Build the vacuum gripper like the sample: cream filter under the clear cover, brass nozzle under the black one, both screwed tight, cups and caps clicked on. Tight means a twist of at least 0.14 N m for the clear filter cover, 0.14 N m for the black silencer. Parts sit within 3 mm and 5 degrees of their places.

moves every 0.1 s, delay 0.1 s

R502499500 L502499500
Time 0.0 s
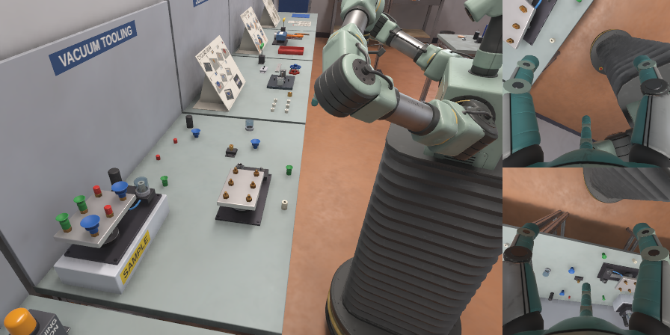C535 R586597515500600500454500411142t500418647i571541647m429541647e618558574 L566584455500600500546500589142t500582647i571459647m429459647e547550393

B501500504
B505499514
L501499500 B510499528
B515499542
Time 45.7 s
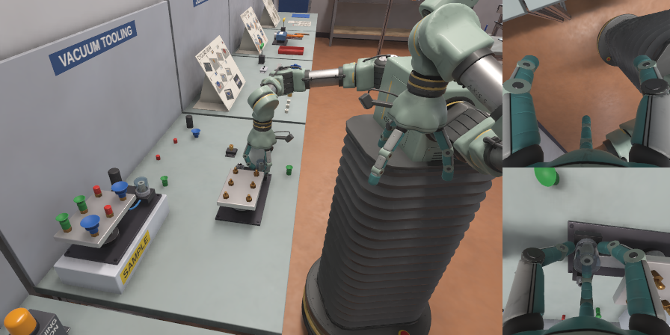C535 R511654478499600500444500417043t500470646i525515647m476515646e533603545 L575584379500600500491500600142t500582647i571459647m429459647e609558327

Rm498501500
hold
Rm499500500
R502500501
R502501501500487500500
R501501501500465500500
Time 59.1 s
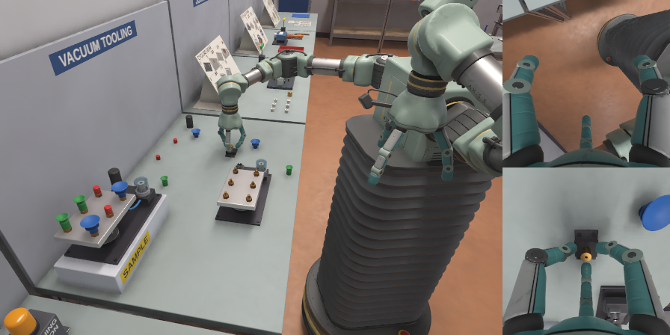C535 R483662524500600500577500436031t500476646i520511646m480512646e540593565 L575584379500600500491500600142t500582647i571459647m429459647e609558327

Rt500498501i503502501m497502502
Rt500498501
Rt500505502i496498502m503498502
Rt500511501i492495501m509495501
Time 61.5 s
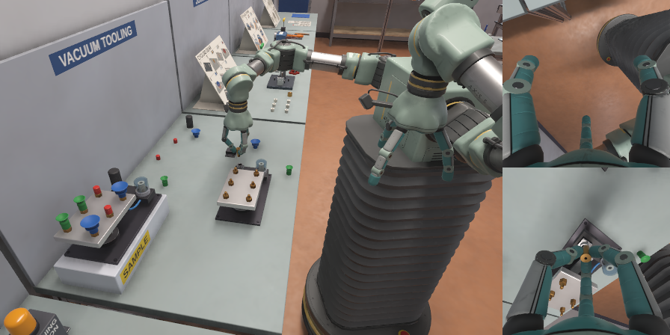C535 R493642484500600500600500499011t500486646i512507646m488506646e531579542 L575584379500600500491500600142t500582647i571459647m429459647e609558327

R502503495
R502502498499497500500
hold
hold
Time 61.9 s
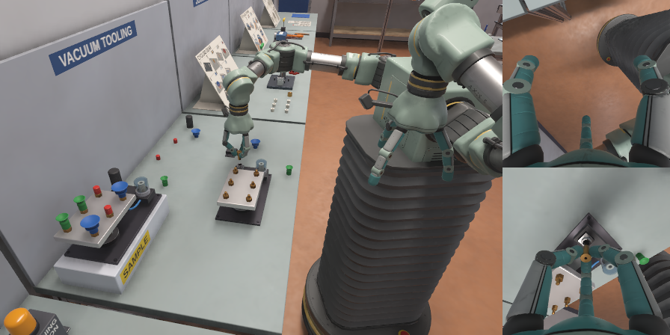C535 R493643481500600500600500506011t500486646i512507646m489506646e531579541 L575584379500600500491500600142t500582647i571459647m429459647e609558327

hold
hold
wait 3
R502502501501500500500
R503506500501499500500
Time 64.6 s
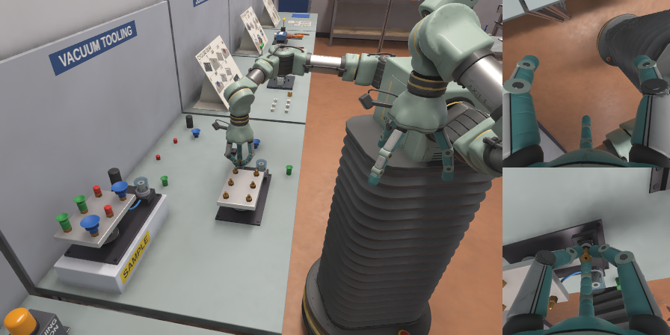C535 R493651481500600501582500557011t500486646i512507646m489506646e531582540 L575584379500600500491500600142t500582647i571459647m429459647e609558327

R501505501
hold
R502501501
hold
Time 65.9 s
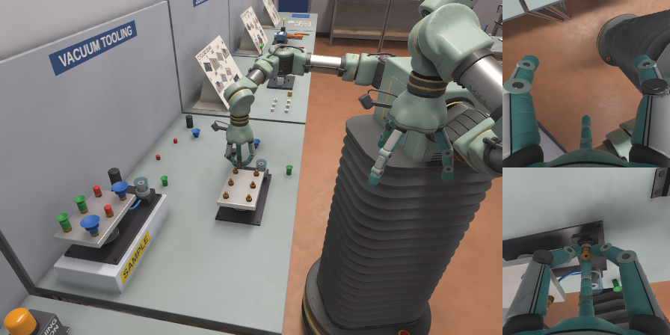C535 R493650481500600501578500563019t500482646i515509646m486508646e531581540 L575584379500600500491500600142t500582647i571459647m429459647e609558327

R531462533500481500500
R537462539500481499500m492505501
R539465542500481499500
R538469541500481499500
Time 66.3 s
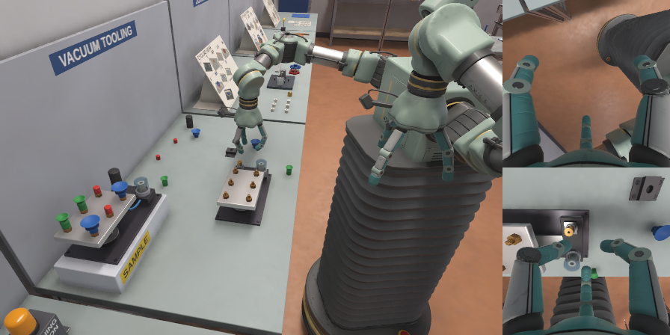C535 R503637492499600501560500580053t500465646i529517646m471517646e537570556 L575584379500600500491500600142t500582647i571459647m429459647e609558327

R535475537500482499500
R531482532500481499500
R525489525500482500500
R518494519500482500500
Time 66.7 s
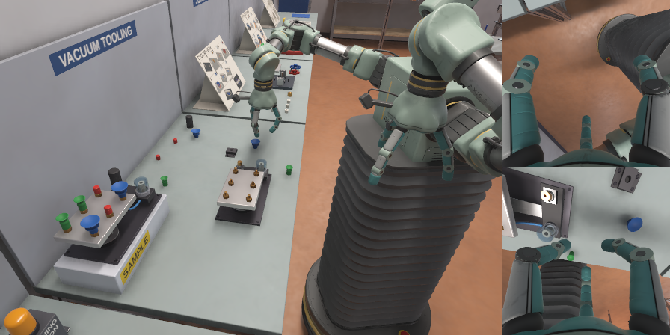C535 R514630503500600500542500591054t500465646i530517646m470517647e545565568 L575584379500600500491500600142t500582647i571459647m429459647e609558327

R511497511500487500500
R506499506500493499500
hold
hold
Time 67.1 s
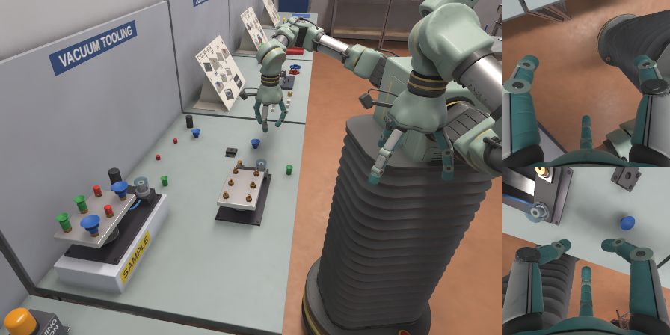C535 R518629507500600500529500596054t500465646i530517646m470517647e547565571 L575584379500600500491500600142t500582647i571459647m429459647e609558327

hold
B500500501
B502498507
B505496519
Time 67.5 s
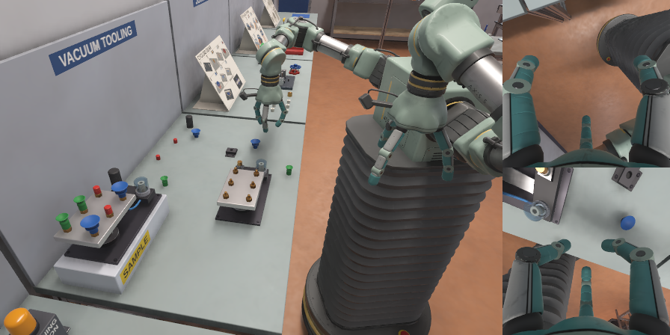C535 R518629507500600500529500596054t500465646i530517646m470517647e547565571 L575584379500600500491500600142t500582647i571459647m429459647e609558327

B508493533
B511490546
B515487558
B517486566
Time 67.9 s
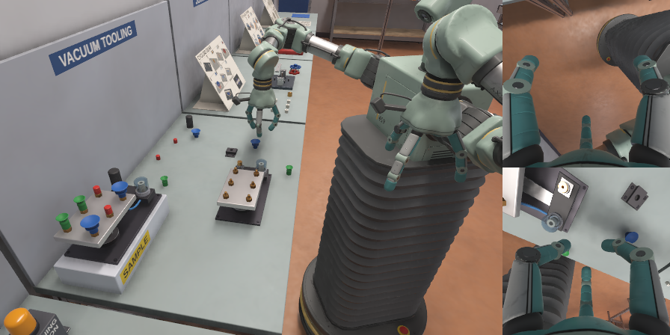C535 R508629494500600500516500599054t500465646i530517646m470517647e528565562 L582584376500600500477500597142t500582647i571459647m429459647e622558329

B518485572
B519484575
B519484576
B519485573
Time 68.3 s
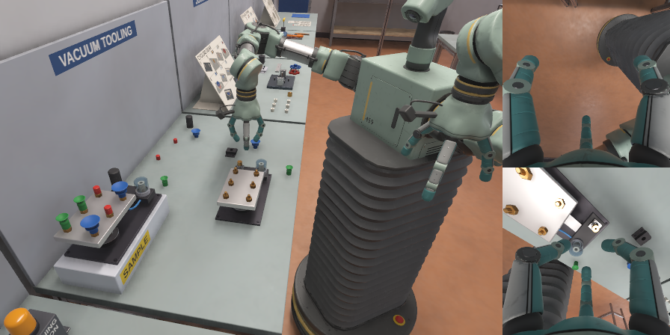C535 R496629472500600500494500600054t500465646i530517646m470517647e501565542 L594584372500600500457500590142t500582647i571459647m429459647e644558335

B517486568
B515487560
B512489550
B510492538
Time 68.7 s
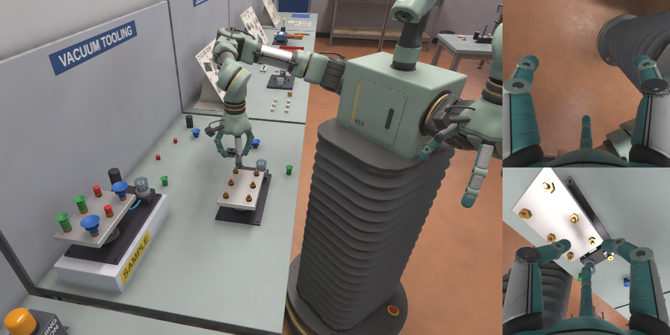C535 R491629453500600500478500597054t500465646i530517646m470517647e486565526 L604584371500600500443500582142t500582647i571459647m429459647e657558341

B506495524
B502498510
hold
hold
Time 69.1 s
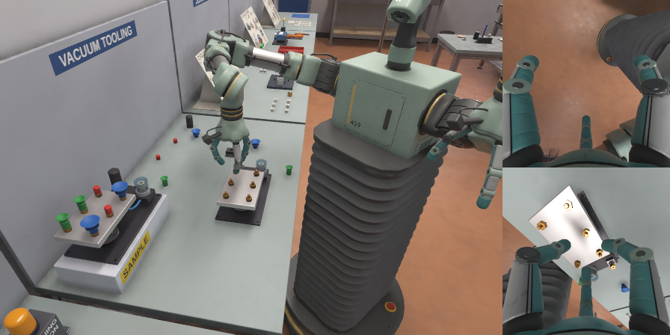C535 R490629447500600500472500596054t500465646i530517646m470517647e479565516 L608584371500600500438500578142t500582647i571459647m429459647e664558346

hold
hold
hold
R497496509
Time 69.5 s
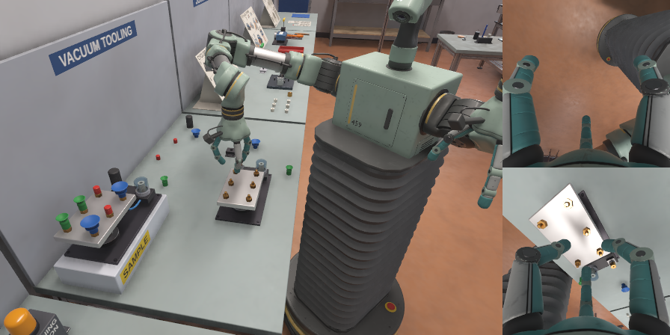C535 R490629447500600500472500596054t500465646i530517646m470517647e479565516 L608584371500600500438500578142t500582647i571459647m429459647e664558346

R493493520500499500500
R487494536500498500500
R481499549
R476504559500498500500
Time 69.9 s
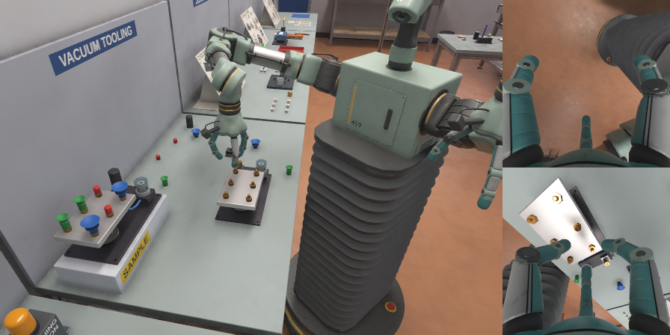C535 R487628454500600500471500596054t500465646i530517646m470517647e480564522 L608584371500600500438500578142t500582647i571459647m429459647e664558346

R474507564500498500500
R474509565500498500500
R474509565
R474509565500498500500
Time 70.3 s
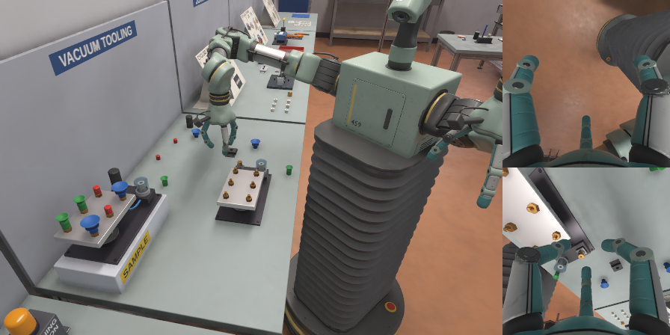C535 R477631477500600500468500595054t500465646i530517646m470517647e485569547 L608584371500600500438500578142t500582647i571459647m429459647e664558346

R474509565
R474509565500498500500
R474509565
R473509565501498501500
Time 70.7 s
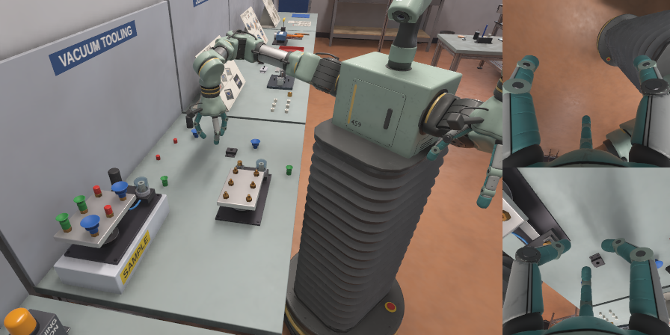C535 R469633496500600499467501594054t500465646i530517646m470517647e491574561 L608584371500600500438500578142t500582647i571459647m429459647e664558346

R474509565
R474509565501498500500
R474509565501498500500
R474509565500498500500
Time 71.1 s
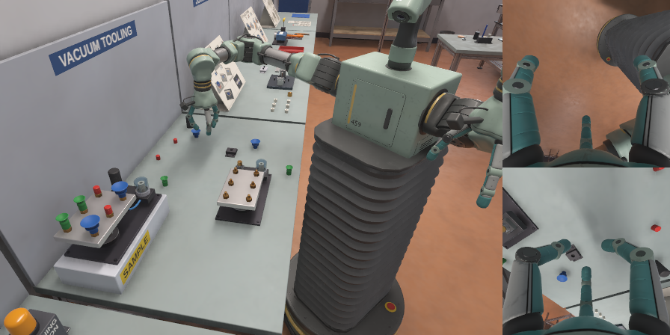C535 R460637517500600500465501594054t500465646i530517646m470517647e500581574 L608584371500600500438500578142t500582647i571459647m429459647e664558346

R474509565500498501500
R474509565
R474509565501498501500
R475509565501498500500
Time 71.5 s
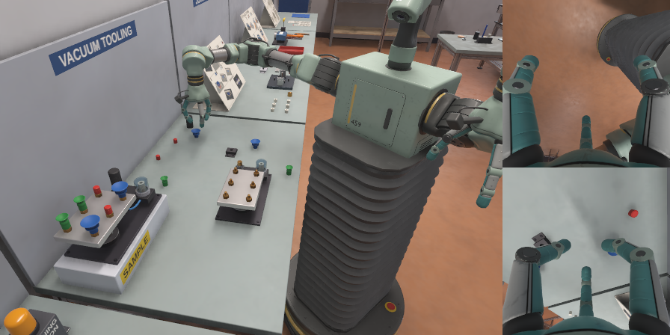C535 R450641541500600499463501593054t500465646i530517646m470517647e508588582 L608584371500600500438500578142t500582647i571459647m429459647e664558346

R475508564501498500500
R476508562501498500500
R477508558
R480507551501498501500
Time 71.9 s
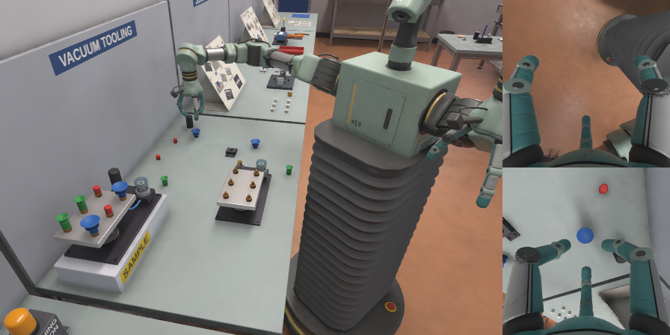C535 R442644560501600499461501592054t500465646i530517646m470517647e509588583 L607584371500600500438500578142t500582647i571459647m429459647e664558346

R482506544501498501500
R486506537501498501500
R489506530500498501500
R492507523
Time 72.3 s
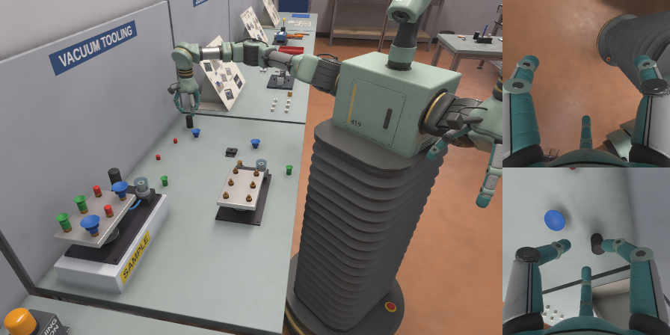C535 R436647574500600500459500591054t500465646i530517646m470517647e507587581 L607584372500600500438500578142t500582647i571459647m429459647e664558346

R494507518
R496507512501499500500
R497507508
hold
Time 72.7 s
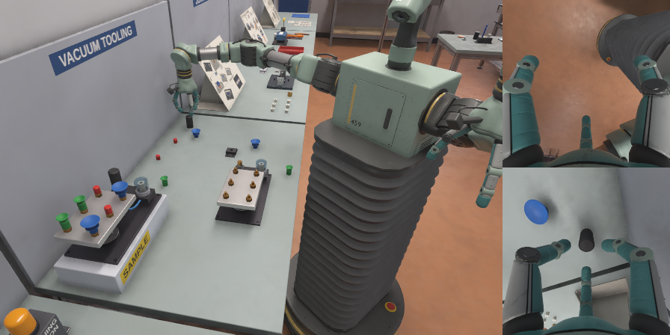C535 R434650580500600500458501591054t500465646i530517646m470517647e504587579 L607584372500600500438500578142t500582647i571459647m429459647e664558346

R500501502
R501499501500500501500
hold
R502498500
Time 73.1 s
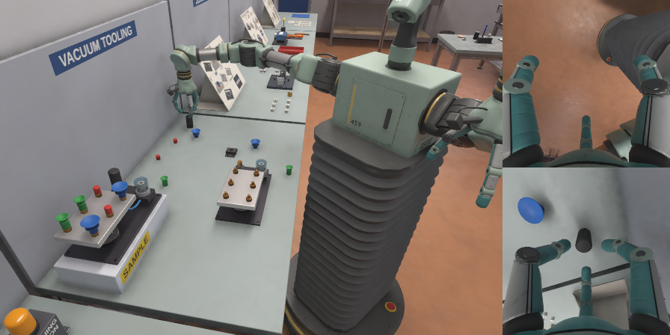C535 R433651581500600500457500590054t500465646i530517646m470517647e503586578 L607584371500600500438500578142t500582647i571459647m429459647e664558346

hold
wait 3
R502498499
R502498498
hold
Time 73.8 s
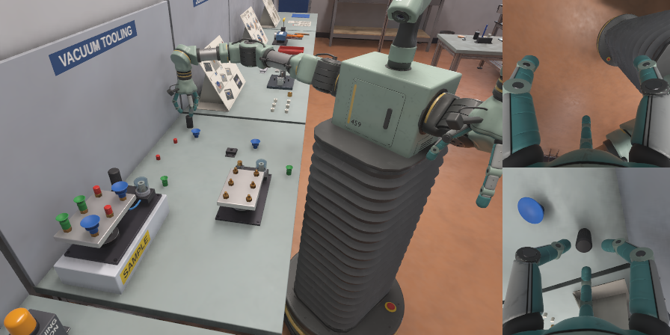C535 R433651581500600500457500591054t500465646i530517646m470517647e504587578 L607584371500600500438500578142t500582647i571459647m429459647e664558346

R502498498
hold
hold
hold
R502504498t500505500i497498501m503498500
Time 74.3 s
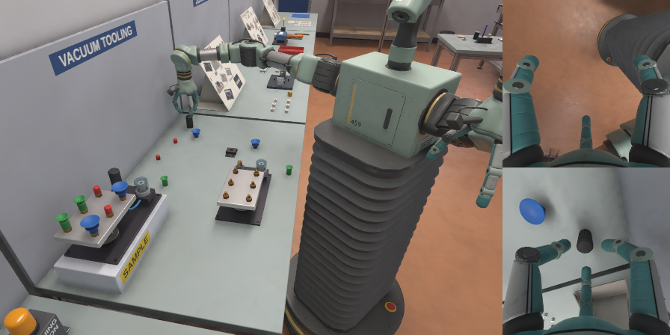C535 R433651581500600500457500590054t500465646i530517646m470517647e504587578 L607584371500600500438500578142t500582647i571459647m429459647e664558346

R502511497
R502518497t500502500i498499500m503498499
R501521497t500506498i492495497m509494497
R501520498t500501500i499499500m501499500
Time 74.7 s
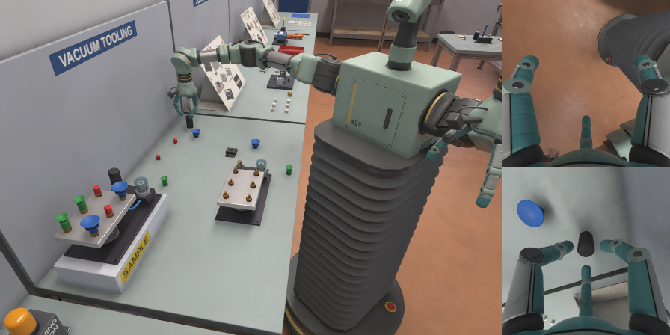C535 R434654580500600500457500590047t500469646i528516647m473516647e504587578 L607584371500600500438500578142t500582647i571459647m429459647e664558346

R501516499t500499501m499501501
R502509500
R502503500
hold
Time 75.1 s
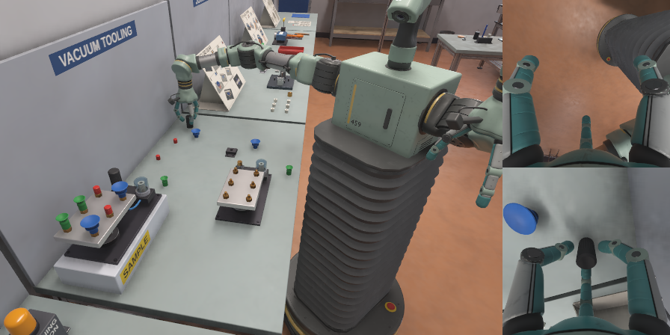C535 R433660579500600500457500590044t500470647i526515647m474515647e503588577 L607584371500600500438500578142t500582647i571459647m429459647e664558346

hold
Rt500505500i496498500m504498500
Rt500512500i489494500m510494500
Rt500505498i494497498m505497498
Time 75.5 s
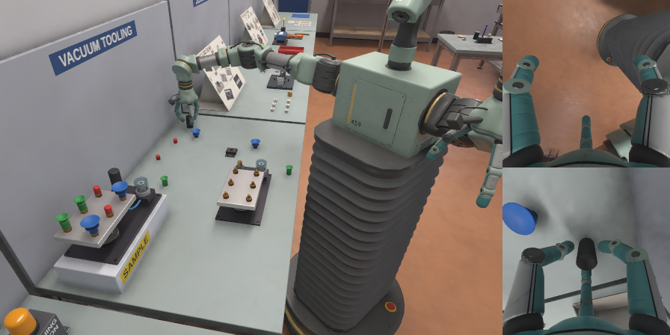C535 R434661579500600500457500591036t500475647i523513647m478513647e503588577 L607584371500600500438500578142t500582647i571459647m429459647e664558346

Rt500503500i497499500m502498500
Rt500502499i498499499m502499499
Rt500508498i492495497m508495497
Rt500512495i486492493m514492493
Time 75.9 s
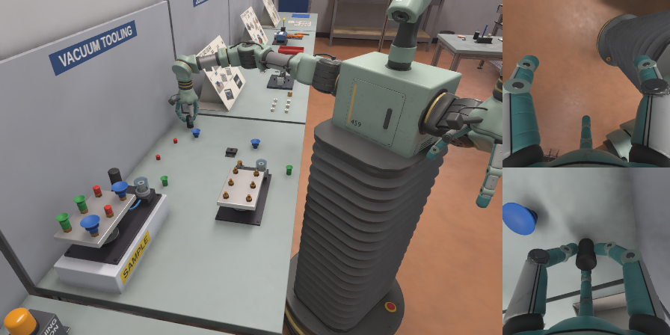C535 R434661579500600500457500591028t500478646i519511646m481511646e503588577 L607584371500600500438500578142t500582647i571459647m429459647e664558346

Rt500513495i484491492m516491492
R502496500500499500500
R502488498500494500500
R505478494500489500500m514491493
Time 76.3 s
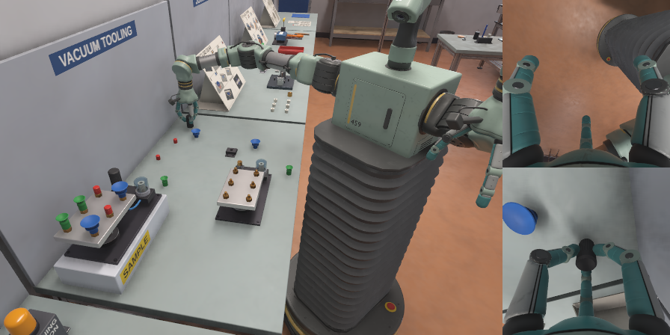C535 R434660580500600500457500590024t500480646i517510646m483510645e503588577 L607584371500600500438500578142t500582647i571459647m429459647e664558346

R512469482500485500500
R520465469500484500500
R529468456500483500500
R534474447500483500500
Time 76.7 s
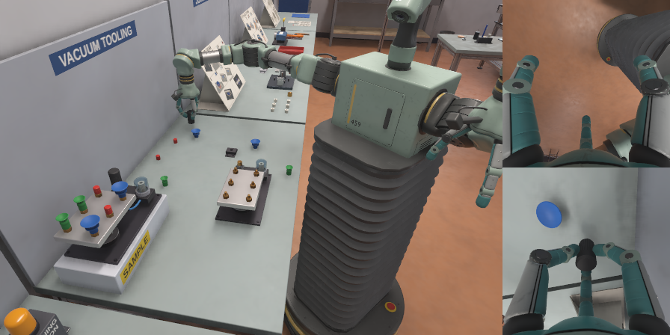C535 R439650571500600500441500581024t500480646i517510645m482510645e508588582 L607584372500600500438500578142t500582647i571459647m429459647e664558346

R537480443500483500500
R538484440500483500500
R538485440500483499500
R538486440500483499500
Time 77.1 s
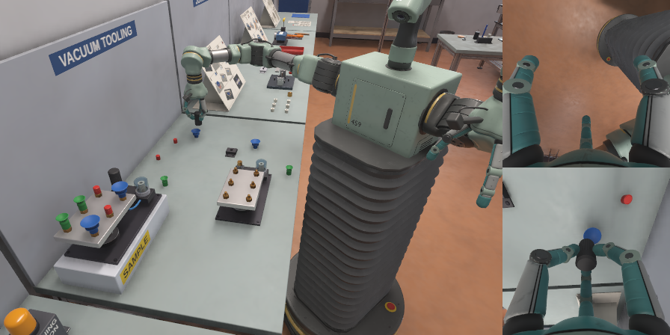C535 R449645554499600500428499569024t500480646i517510645m482510645e512589585 L607584371500600500438500578142t500582647i571459647m429459647e664558346

R539486440499483499500
R539486440499483499500
R539486440499483499500
R538486440499483499500
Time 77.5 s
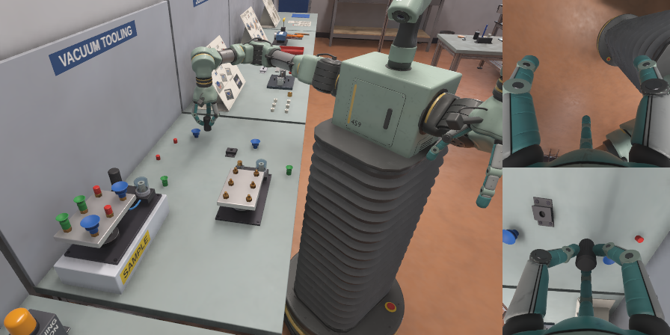C535 R461641534499600500416499554024t500480646i517510645m482510645e511588585 L607584371500600500438500578142t500582647i571459647m429459647e664558346

R538486440500483499500
R538486440500483500500
R538486440500483500500e471484470 Le500500500
R538487442499484500500e471480466
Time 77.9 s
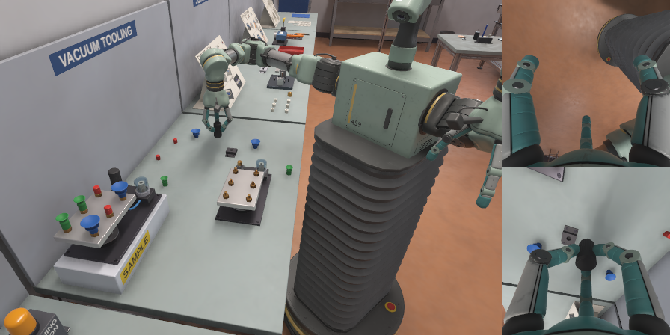C535 R473637514499600501407499536024t500480646i517510645m482510645e504585578 L607584371500600500438500578142t500582647i571459647m429459647e664558346

R536487445499484499500e471477463
R534488449499483499500e472480460
R530491455500483499500
R525494461500483500500
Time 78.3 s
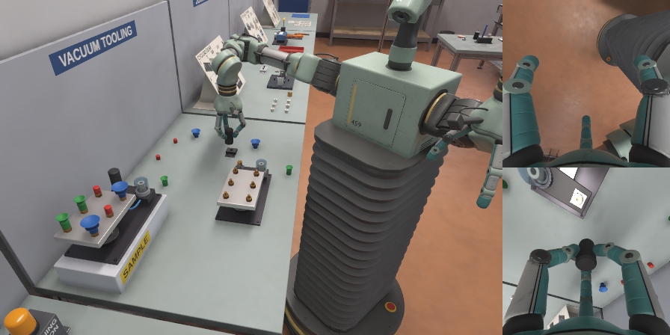C535 R486633494500600500401500515024t500480646i517510645m482510645e492577563 L608584371500600500438500578142t500582647i571459647m429459647e664558346

R521498469499483500500
R517501475499483500500
R513504481499485499500
R510506486500487499500
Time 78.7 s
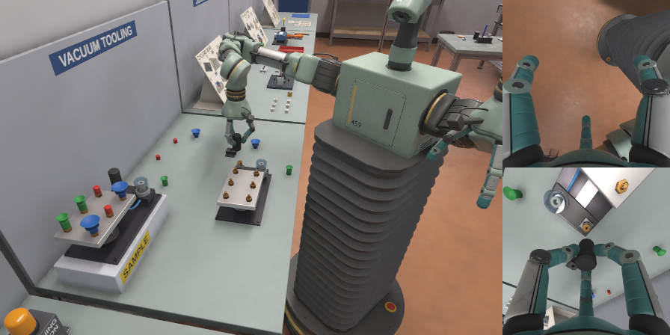C535 R492633484500600500400500496024t500480646i517510645m482510645e487575554 L608584371500600500438500578142t500582647i571459647m429459647e664558346

R507509491500490500500
R505510494499492500500
R503508497
hold
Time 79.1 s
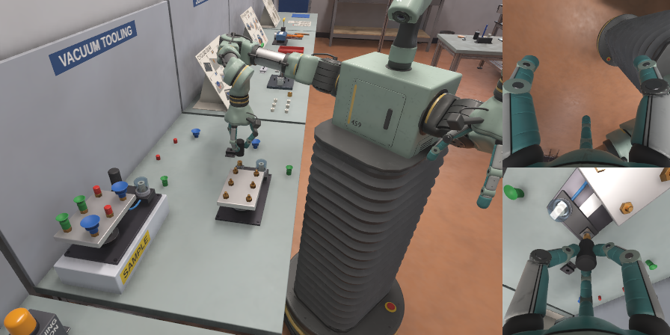C535 R494636481500600500401500486024t500480646i517510645m482510645e486576551 L608584371500600500438500578142t500582647i571459647m429459647e664558346

hold
hold
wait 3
R500499502
hold
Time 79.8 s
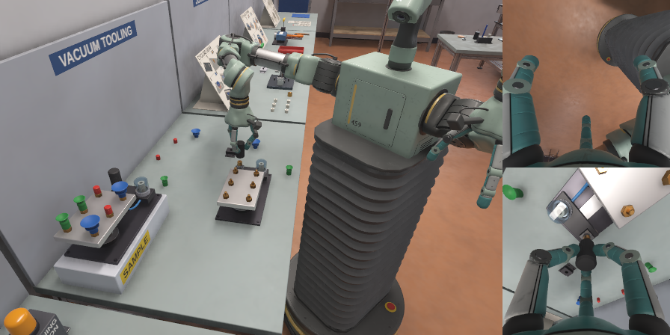C535 R494637481500600499401500485024t500480646i517510645m482510645e486576551 L608584371500600500438500578142t500582647i571459647m429459647e664558346

hold
hold
Rt500512494i486491493m515493493
hold
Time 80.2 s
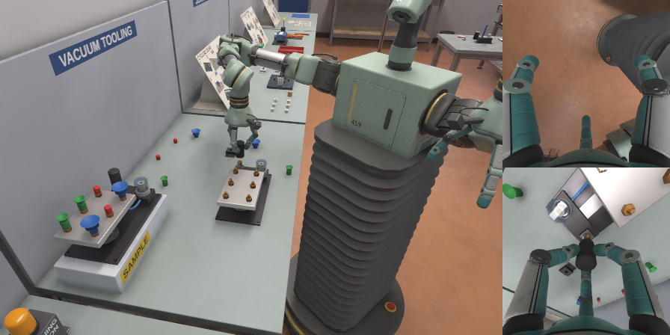C535 R493637481500600499401500486024t500480646i517510645m482510645e486576552 L608584371500600500438500578142t500582647i571459647m429459647e664558346

hold
R500503500
R500508500501499500500m514491493
R500513500501495500500
